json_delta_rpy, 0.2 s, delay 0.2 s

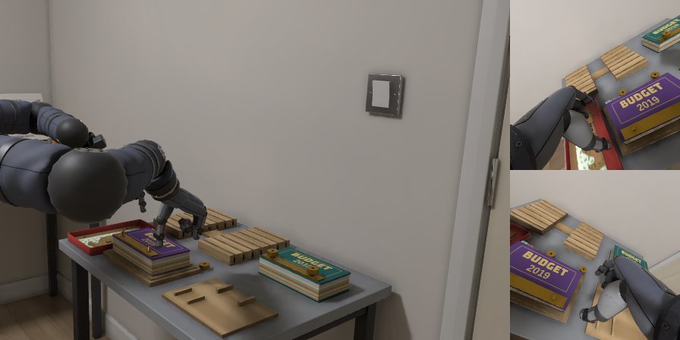R 516 -168 101, -2 20 -98, 99 15 1, 51, tips 15 1 124, 15 90 125, 6 44 75, -10 40 66, -21 39 60. L 476 69 102, 5 -20 -98, -98 -18 -1, 52, tips 15 0 125, 15 -92 127, 6 -43 74, -10 -40 66, -21 -39 60. Base. Camera 104 -1150 482, 50 84 -21, 86 -51 4

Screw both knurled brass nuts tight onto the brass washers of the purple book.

{"right": {"position": {"x": 15.4, "y": 8.9, "z": -1.4}, "rotation": {"roll": -1.9, "pitch": -1.4, "yaw": 16.2}, "grip": 0.26, "thumb": {"thumb_x": 0.0, "thumb_y": 5.9, "thumb_z": 0.2}, "index": {"index_x": 0.0, "index_y": -6.5, "index_z": 0.2}}, "left": {"position": {"x": 18.6, "y": -14.3, "z": -1.1}, "rotation": {"roll": 2.2, "pitch": -0.7, "yaw": -15.8}, "grip": 0.30, "thumb": {"thumb_x": 0.0, "thumb_y": -9.0, "thumb_z": -0.1}, "index": {"index_x": 0.5, "index_y": 7.0, "index_z": 0.3}}}
